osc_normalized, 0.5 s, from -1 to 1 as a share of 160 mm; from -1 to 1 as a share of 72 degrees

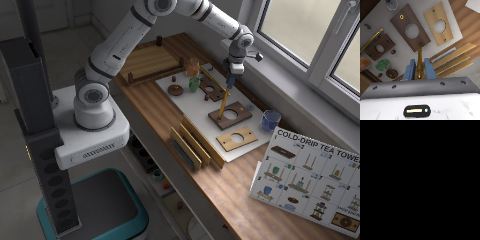R 599 -150 1010, 1 0 -100, -47 -88 0, 21. Base. Camera -242 -906 1884, 44 54 -71, 84 -53 11

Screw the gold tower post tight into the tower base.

[0.000, 0.000, 0.000, 0.000, 0.000, 0.003, 0.99, 0.000, 0.000, 0.000]
